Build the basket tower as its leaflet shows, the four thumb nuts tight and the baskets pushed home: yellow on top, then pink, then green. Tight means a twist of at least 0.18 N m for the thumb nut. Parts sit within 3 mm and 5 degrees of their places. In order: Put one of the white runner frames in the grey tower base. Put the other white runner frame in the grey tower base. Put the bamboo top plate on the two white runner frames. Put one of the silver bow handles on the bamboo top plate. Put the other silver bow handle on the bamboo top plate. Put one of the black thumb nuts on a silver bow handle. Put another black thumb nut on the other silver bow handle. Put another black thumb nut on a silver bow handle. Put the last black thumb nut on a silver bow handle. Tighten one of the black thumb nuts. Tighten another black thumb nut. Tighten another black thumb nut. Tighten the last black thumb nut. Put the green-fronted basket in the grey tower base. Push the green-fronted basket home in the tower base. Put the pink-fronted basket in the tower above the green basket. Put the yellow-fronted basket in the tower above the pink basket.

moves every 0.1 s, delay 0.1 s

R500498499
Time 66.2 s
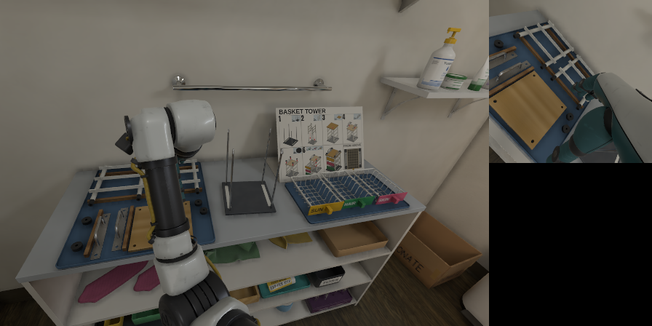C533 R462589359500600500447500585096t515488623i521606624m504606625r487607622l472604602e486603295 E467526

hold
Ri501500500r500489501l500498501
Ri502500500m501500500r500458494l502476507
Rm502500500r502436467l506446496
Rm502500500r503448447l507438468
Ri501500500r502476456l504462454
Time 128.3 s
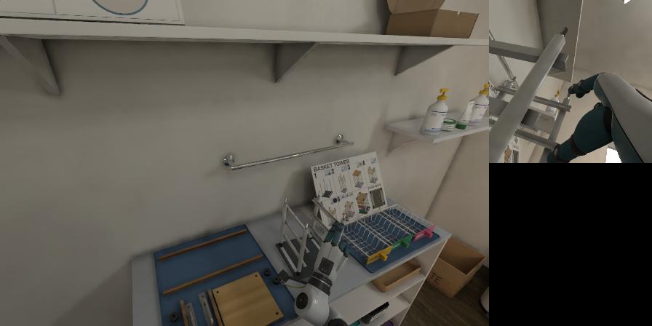C527 R574640386559509580509401504094t515492624i523600626m506602625r490540566l479539559e570630280 E467526

R508495472
R505496483
R502497493
hold
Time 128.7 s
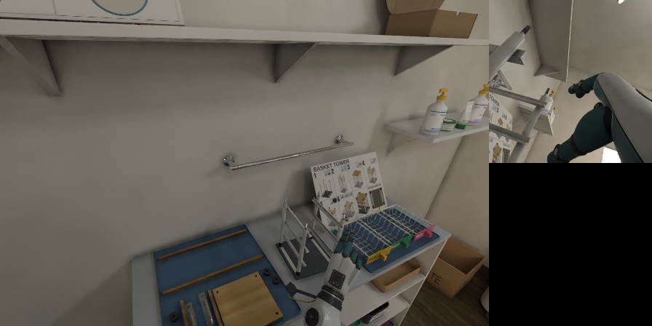C527 R577638377559509581509400504094t515492624i523600626m506602625r490540566l479539559e578628272 E467526

hold
hold
hold
R498500497498500498500t501496499i500506498m500505500
R496501493494500496500
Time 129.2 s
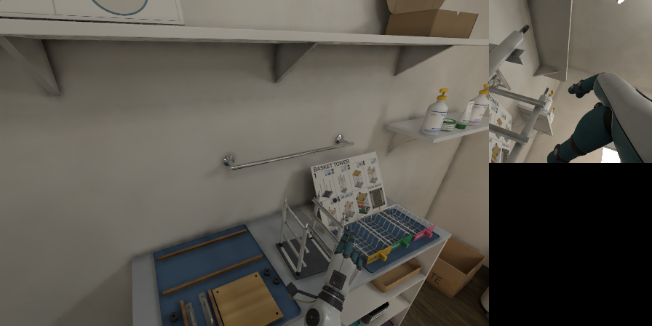C527 R578638376559508580509400504094t515492624i523600626m506602625r490540566l479539559e578628271 E467526

R495503488489500494500
R494505483485500491500
R492507478481500488500t500499500
R490508474478500485500
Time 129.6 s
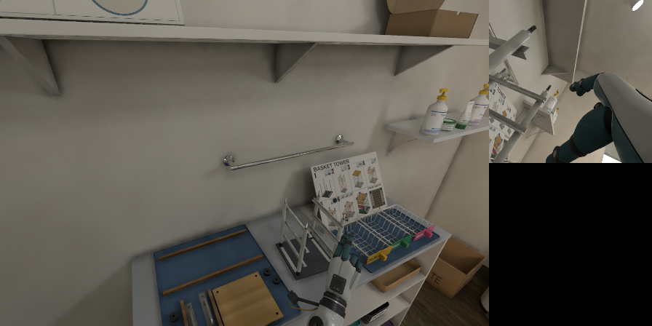C527 R576641372560515579501402518096t515488623i523605624m506606625r490540566l479539559e583626266 E467526

R488508473477498484500
R487507474477497484500
R488506476479497485500
R489505478482497487500
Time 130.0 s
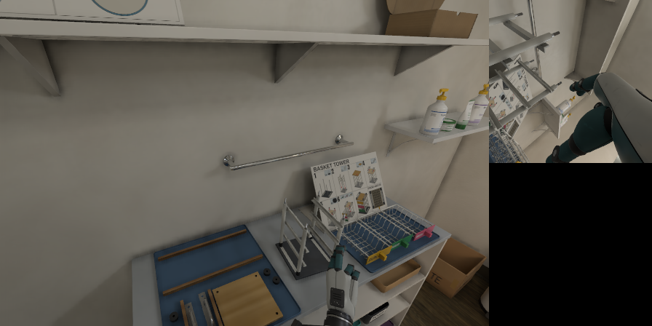C527 R572645361563526573481414548096t515488623i523605624m506606625r490540566l479539559e591619257 E467526

R492503484487497491500
R494501490491498494500
R496500496496499497500
hold
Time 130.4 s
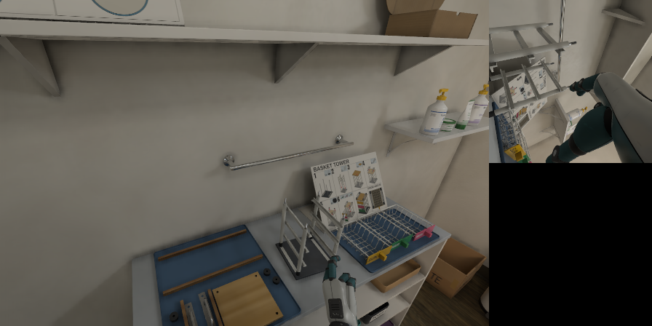C527 R569647354564532570468429563096t515488623i523605624m506606625r490540566l479539559e595615252 E467526

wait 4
R499499501
hold
R499499501
hold
hold
R499497500
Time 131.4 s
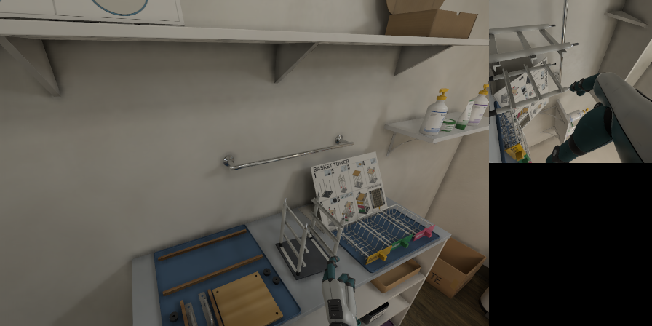C527 R569647354564532570467430563096t515488623i523605624m506606625r490540566l479539559e595615252 E467526

R498490500e500492500
R498481501e499484500
R498473501e500477500
R499472500e502475501
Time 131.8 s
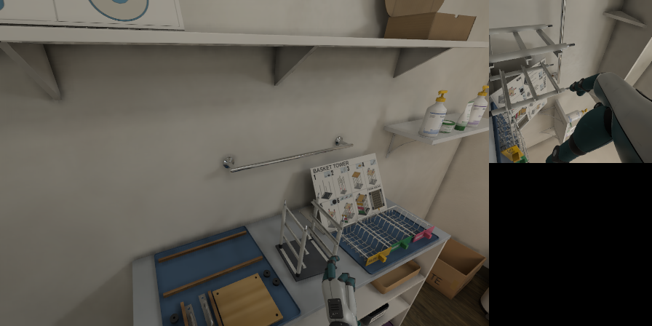C527 R568646355564532570467430563096t515488623i523605624m506606625r490540566l479539559e595615252 E467526

R499474500e502476501
R499477500e500478500
R499479500e499479499
R498482500e497481498
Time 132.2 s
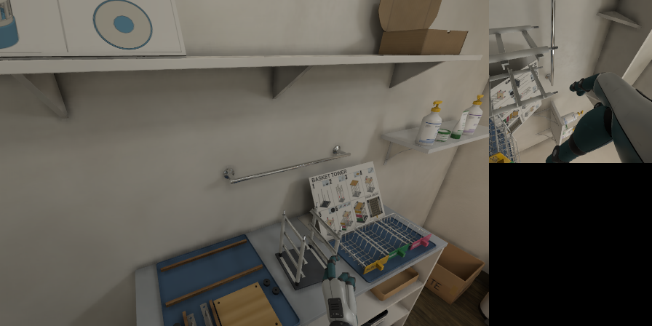C526 R568646356564532570467430563096t515488623i523605624m506606625r490540566l479539559e595615253 E467526

R498488500e497487499
hold
hold
hold
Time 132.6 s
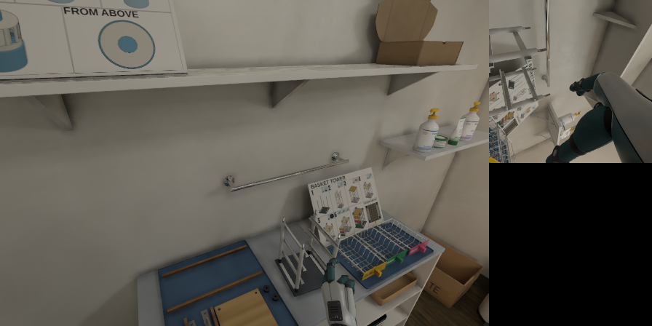C526 R567648356564532570467430563096t515488623i523605624m506606625r490540566l479539559e593616253 E467526

hold
hold
B500500501
B498499508
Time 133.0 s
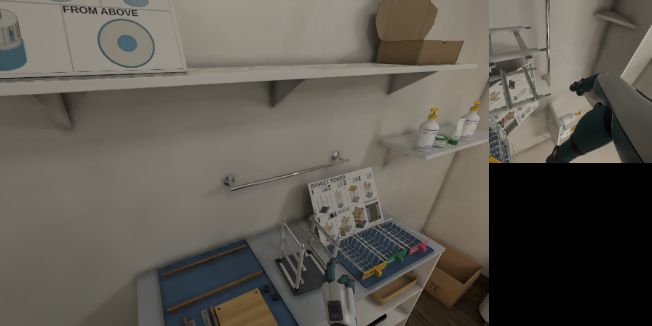C526 R567647356564532570467430563096t515488623i523605624m506606625r490540566l479539559e593616253 E467526

B494498520
B491497532
B488496544
B484494555
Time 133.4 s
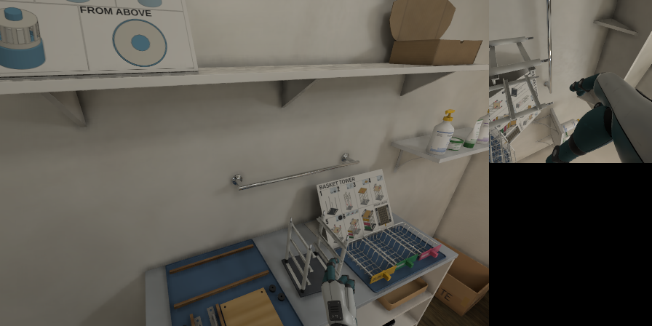C526 R568647356564532570467430563096t515488623i523605624m506606625r490540566l479539559e594616253 E467526

B482493563
B481493569
B480492572
B479492575
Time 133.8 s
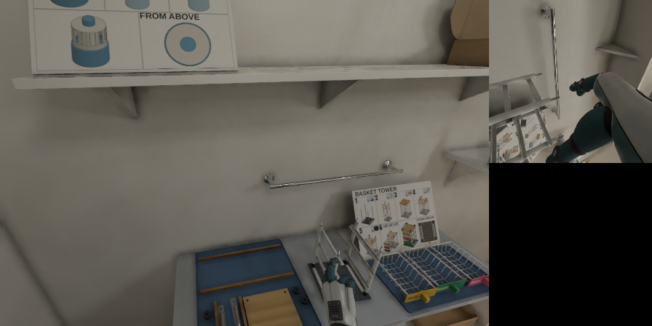C526 R567647356564532570467430563096t515488623i523605624m506606625r490540566l479539559e594616253 E467526

B479492575
B480492572
B482493566
B483494559
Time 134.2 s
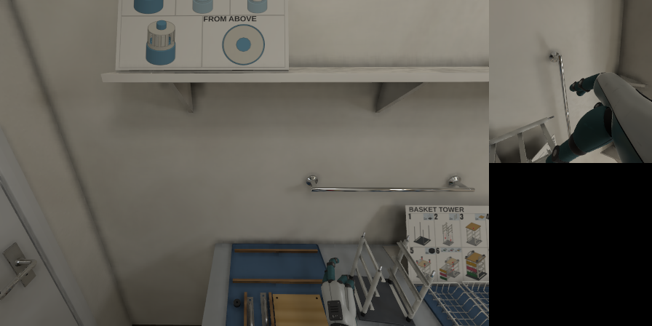C526 R567647356564532570467430563096t515488623i523605624m506606625r490540566l479539559e593616253 E467526

B486495550
B489496539
B492497527
B496499513
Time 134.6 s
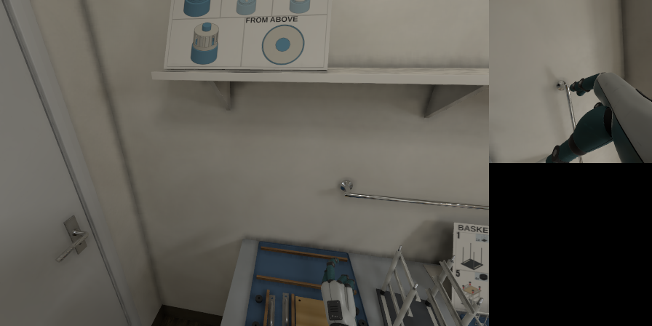C526 R567647356564532570467430563096t515488623i523605624m506606625r490540566l479539559e593616253 E467526

hold
hold
hold
hold
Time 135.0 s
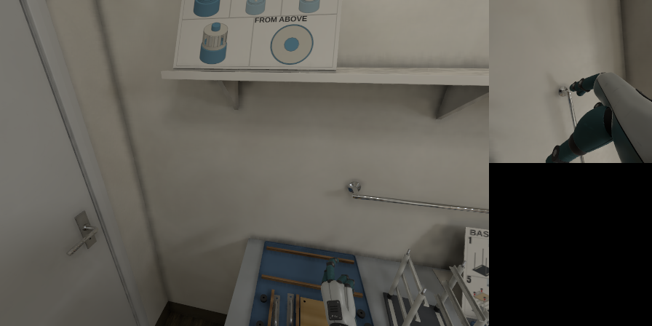C526 R567647356564532570467430563096t515488623i523605624m506606625r490540566l479539559e593616253 E467526

hold
R498499502498500499500
R496498504496500498500
R494498507492500496500
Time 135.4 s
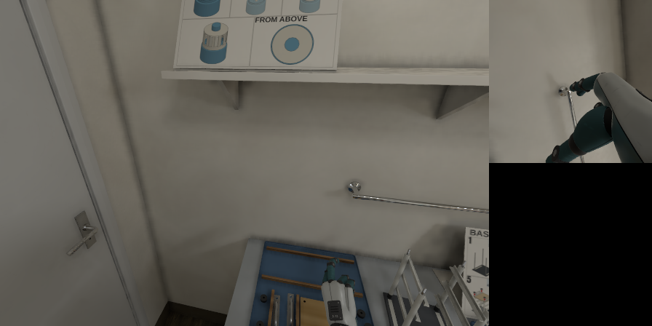C526 R567647356564533569467431564096t515488623i523605624m506606625r490540566l479539559e593616253 E467526

R493498509488500495500
R492498512484500493500
R491498513482499492500
R490499512482498491500
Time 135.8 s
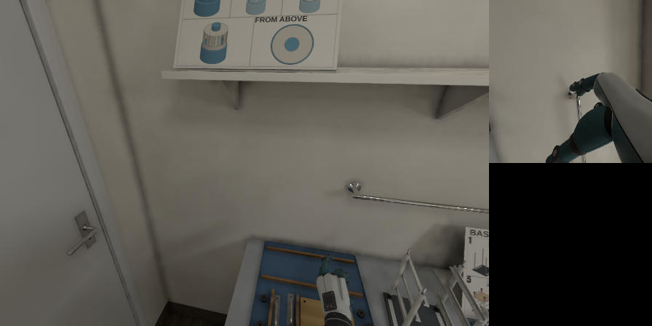C526 R565647359567539563462444574096t515488623i523605624m506606625r490540566l479539559e594616256 E467526

R490500511482496490500
R490501510482495489500
R490502509482493489500
R490503508482492489500
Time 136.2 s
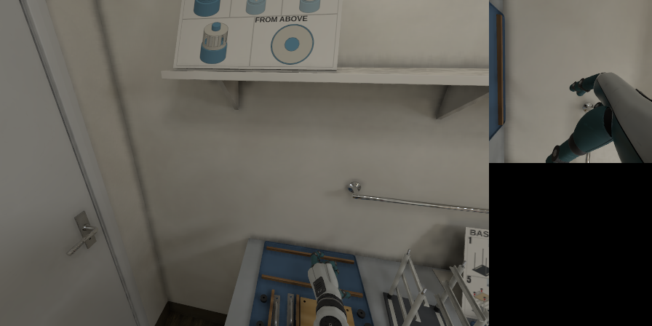C526 R562648364570545556453470583096t515488623i523605624m506606625r490540566l479539559e593616260 E467526

R491504507483491489500
R492505507483490488500
R493506506483489488500
R493508505483488487500
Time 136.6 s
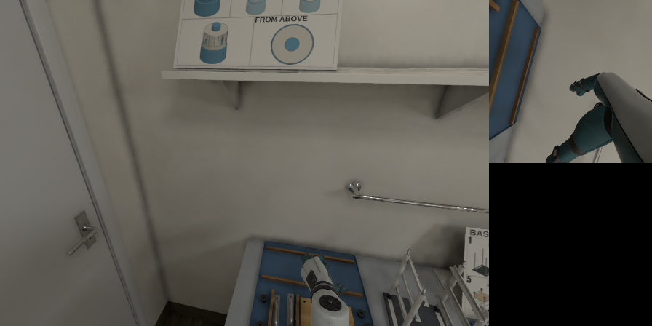C526 R559651367571547553440499580096t515488623i523605624m506606625r490540566l479539559e593616264 E467526

R494509504483487487500
R495510504483486487500
R496510503483485487500
R497512502483484488500
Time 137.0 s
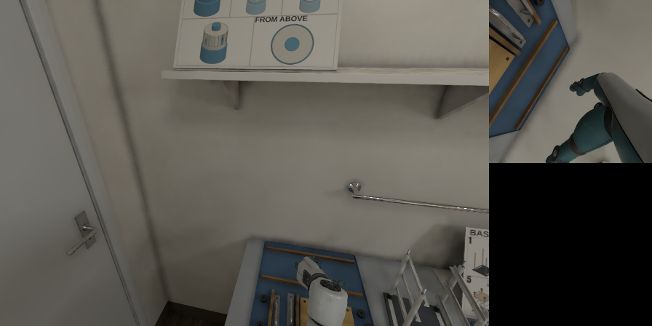C526 R557655369569548554430529565096t515488623i523605624m506606625r490540566l479539559e592616269 E467526

R498513501483483488500
R499514500483483488500
R500515499483483488500
R501515499483481489500
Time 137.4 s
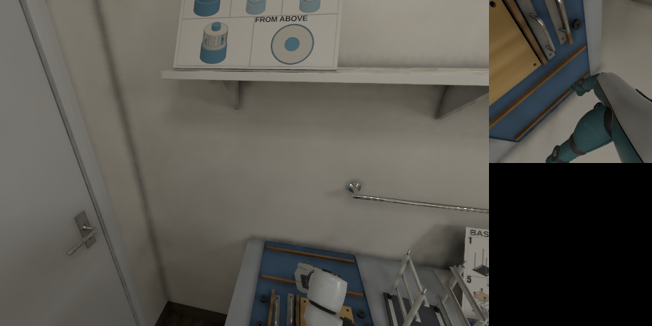C526 R557661369565549558425555537096t515488623i523605624m506606625r490540566l479539559e592614273 E467526

R502516497482480489500
R503516496481480490500
R504517495481480491500
R505516493481479492500
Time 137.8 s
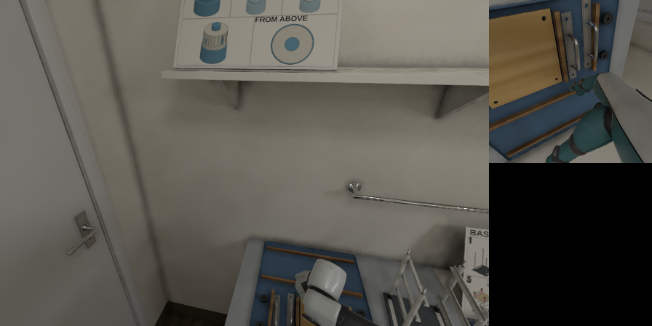C526 R558668368556555561430571501096t515488623i523605624m506607625r490540566l479539559e592613277 E467526

R506516491481479494500
R506516489481478495500
R507515489481478497500
R508514487480478499500
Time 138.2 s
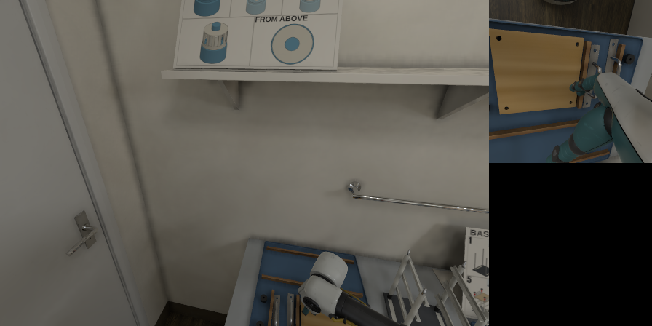C526 R560676364543567560442572462096t515488623i523605624m506607625r490540566l479539559e592612281 E467526

R508512486480478500500
R507511484481478502500
R507509483481479504500
R507507484482481505500
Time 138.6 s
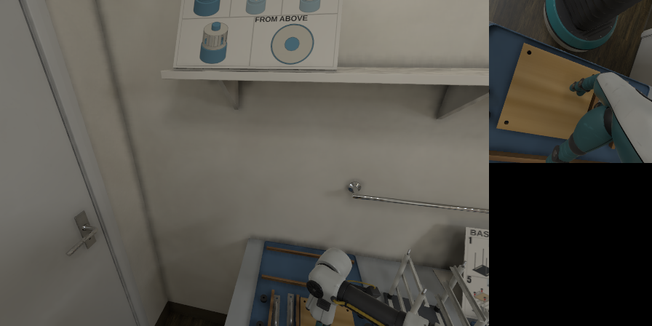C526 R563682358525582551460557428096t515488623i523605624m506607625r490540566l479539559e592610285 E467526

R506506486485484504500
R504504490489488503500
R501502493492492502500
R500500496
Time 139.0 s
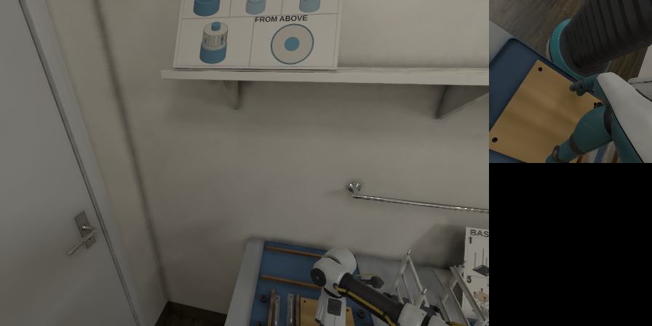C526 R565686352509593536476538410096t515488623i523605624m506607625r490540566l479539559e590610287 E467526

hold
hold
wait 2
E499502
E490518
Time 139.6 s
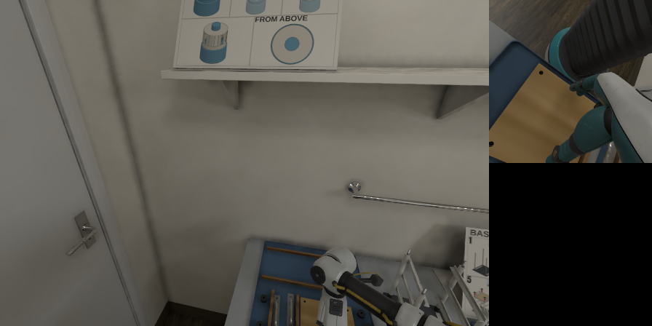C526 R565686351507594533479534408096t515488623i523605624m506607625r490540566l479539559e589611288 E467526

E475542
E463563
E462564
E473545
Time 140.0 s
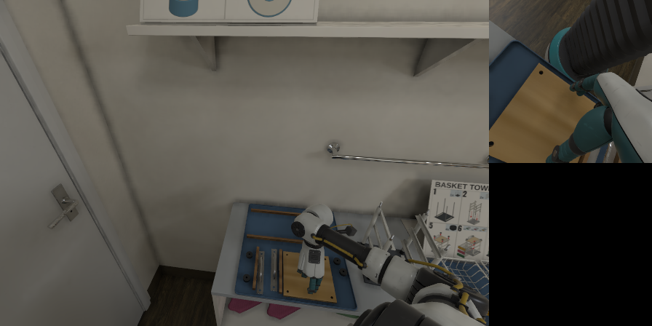C536 R551682359504594534489534407096t515488623i523605624m506607625r490540566l479539559e582607298 E461536

hold
hold
hold
hold
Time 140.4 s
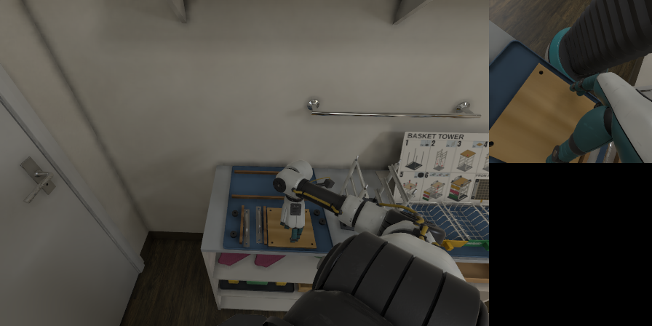C543 R542680363501594534495534406096t515488623i523605624m506607625r490540566l479539559e577604305 E457543

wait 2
R499504500
R499509500
R498513499
R498513499
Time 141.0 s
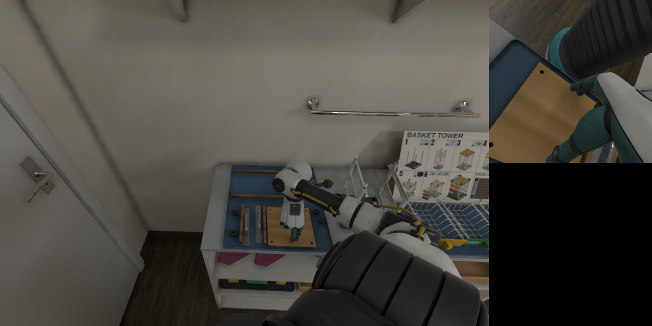C543 R542682363501594534495534406096t515488623i523605624m506607625r490540566l479539559e575606305 E457543

R498510499
R499505499
R499502499
hold
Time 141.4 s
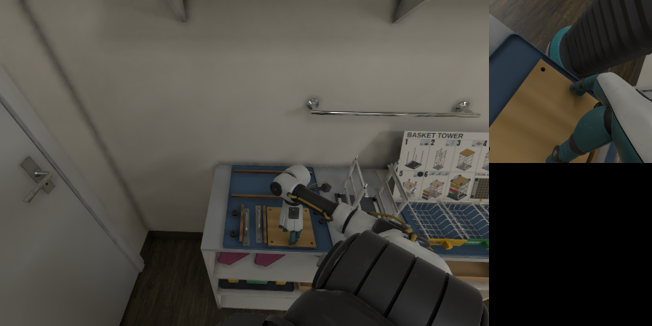C543 R541686363501594534496534406096t515488623i523605624m507606625r490540566l479539559e572610303 E457543

hold
R499501502m500502501
R500501504
R500501509m499502501
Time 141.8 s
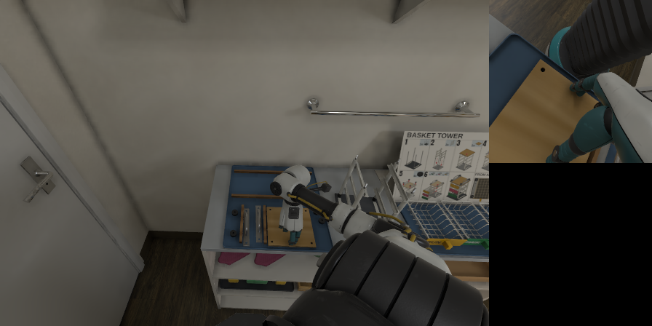C543 R541686364501594533496533406096t515488623i523605624m507606625r490540566l479539559e572611304 E457543

R500501514
R500501518m500497502
R500502520m500494502
R499502520m500492502
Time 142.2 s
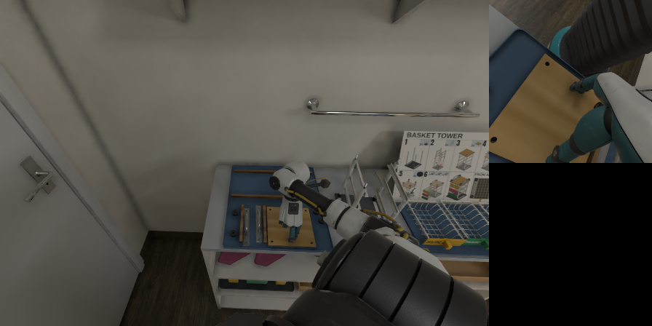C543 R542686368501595532496532405096t515488623i523605624m506612624r490540566l479539559e568612307 E457543

R499502518m500491503
R499501513m500490503
R500500506
R500498499m500491502
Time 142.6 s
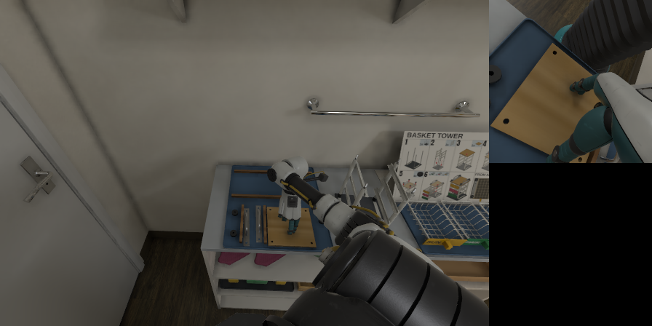C543 R542686375501595532496532405096t515488623i523605624m506609625r490540566l479539559e561613310 E457543

R500496491
R499497486m500498500
R498500482m500504499
R498503488
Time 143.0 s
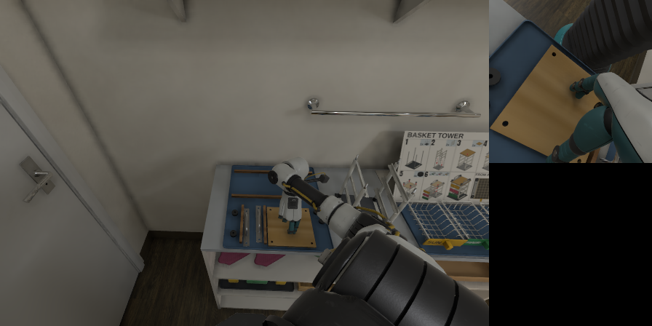C543 R542685372501594534495534406096t515488623i523605624m506601627r490540566l479539559e565612307 E457543

R499505495m500505499
R499505498m500507499
Rm500509499
Rm500511499
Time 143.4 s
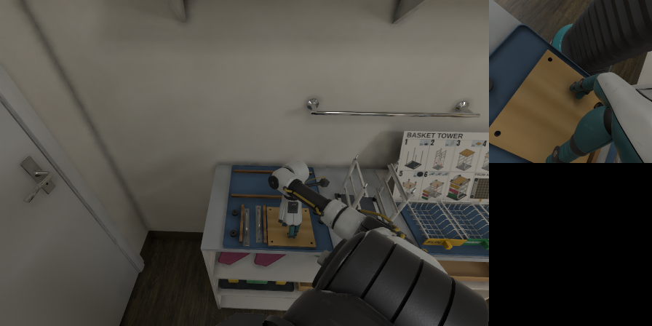C543 R542686369501594534496534406096t515488623i523605624m506599626r490540566l479539559e567612307 E457543

Rm500512499
Rm500514499
Rm500515498
Rm500516498
Rm500517498
Rm500518497
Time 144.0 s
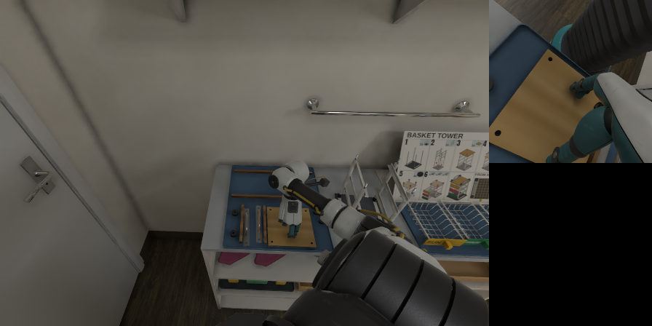C543 R542686370501594533495533406096t515488623i523605624m506601625r490540566l479539559e567612306 E457543

Rm500519497
Rm500519497
Rm500520497
R500501497m501520496
R500498495m501520496
R500496489501500501500
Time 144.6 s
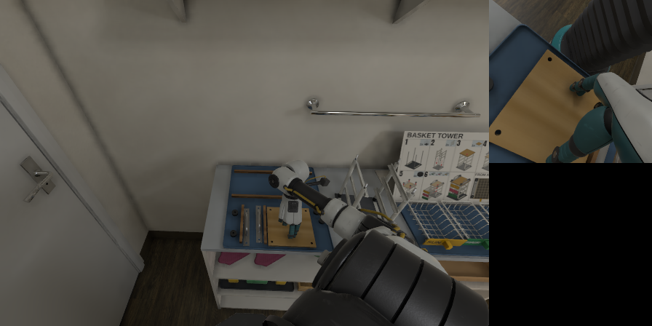C543 R542685369501594533495533406096t515488623i523605624m506611625r490540566l479539559e567612307 E457543

R500495481502500503500
R500496476502500504500m500496501
R500498476501500504500m499487503
R500501483500500503500m499486503
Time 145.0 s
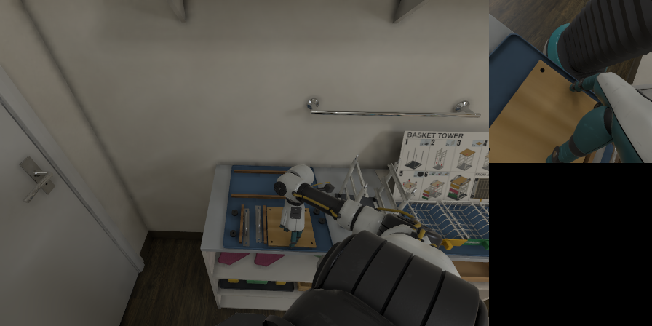C543 R541685362497594535494535406096t515488623i523605624m507619623r490540566l479539559e576607304 E457543

R499503492m499490502
R498504499m500495501
R499504501
hold
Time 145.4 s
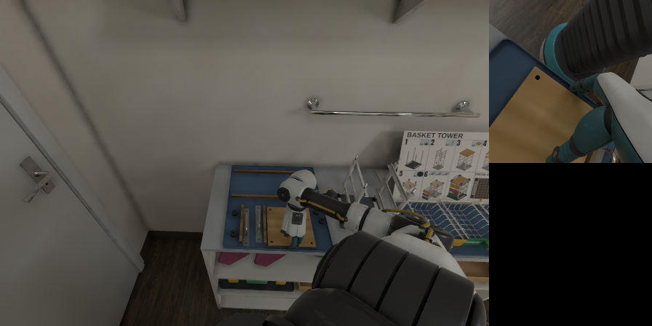C543 R541686359496594535493534406096t515488623i523605624m506607625r490540566l479539559e579604302 E457543

hold
R499499501
R499500503500500501500
R500500507
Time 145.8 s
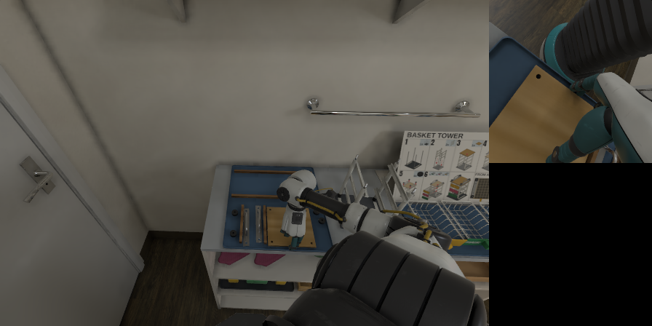C543 R541687359495594534493534406096t515488623i523606624m506607625r490540566l479539559e579605302 E457543

R500500510
R499499513
R499499515i501499500
R500499517i501498501
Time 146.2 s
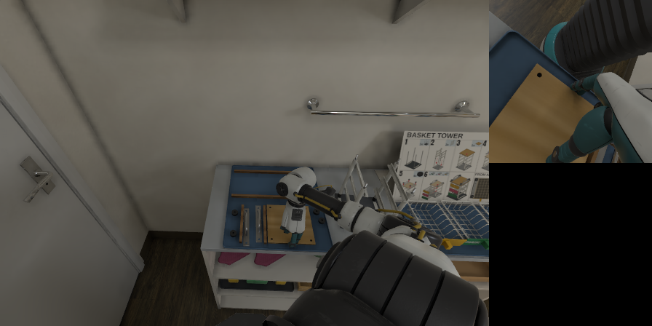C543 R542687363494594534493533406096t515488623i523607624m506608625r490540566l479539559e576607304 E457543

R500500516m500497501
R499499513m500499500
R499499510
R499499505
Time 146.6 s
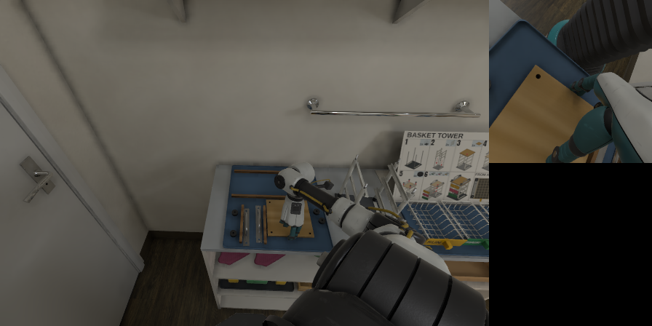C543 R542687369495594534493533406096t515488623i524606624m506606625r490540566l479539559e571609306 E457543

hold
hold
R499499498i499499500
R499500497
R499501498i499500500
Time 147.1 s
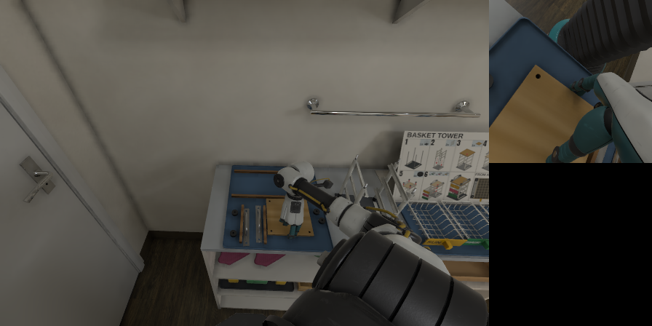C543 R542687370495594534493534406096t515488623i524605624m506606625r490540566l479539559e569610307 E457543

R499501500
R499500503i500503499
R499500504
R499500505
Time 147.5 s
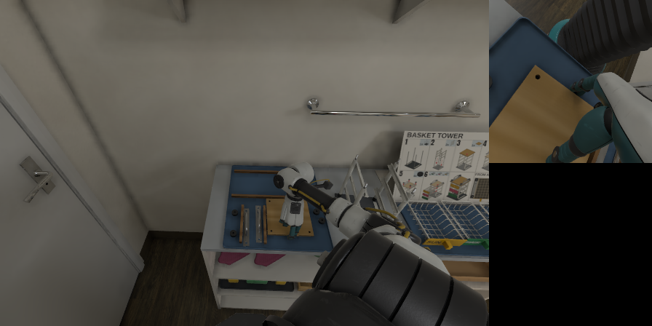C543 R542688370495594534493534406096t515488623i523605624m507607625r490540566l479539559e569611307 E457543

R499500505
R499500504
Rm500496501
Ri500498501m500495502
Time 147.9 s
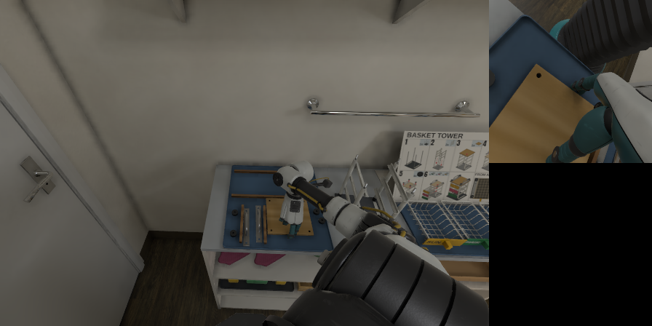C543 R542688371495594533493533406096t515488623i523607624m506610624r490540566l479539559e567611308 E457543

Rm500494502
Ri501498501
R499499502m500493502
R499498502503500499500m500493502
R499496502504500499500
R500493500507500499500i500498501m500494501
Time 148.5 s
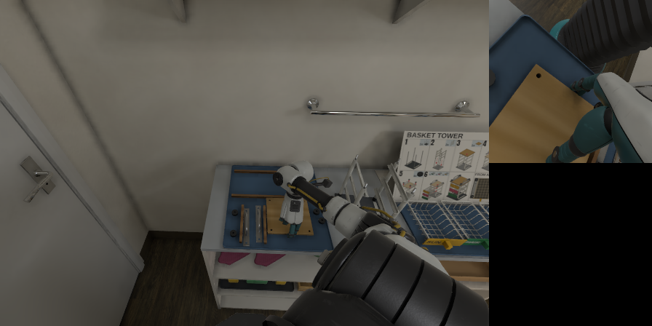C543 R542688371495594534493533406096t515488623i524606624m506607625r490540566l479539559e567611308 E457543

R500491499509501499500
R500490498510501499500
R499491498510501499500m500494501
R499492497510501498500
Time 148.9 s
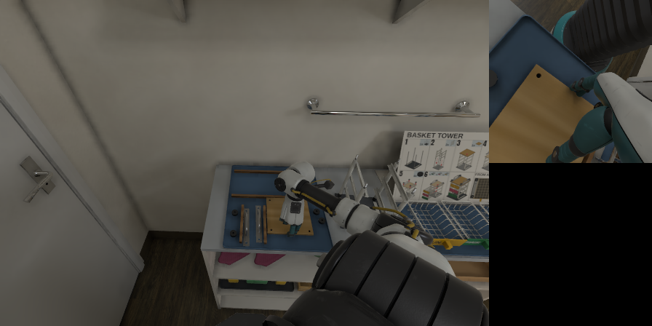C543 R542685371496590543493543410096t515488623i524605624m506605626r490540566l479539559e574607305 E457543

R499492497510501498500i500501500m500496500
R499492496510500499500
R499492496510500499500
R499492496510500499500
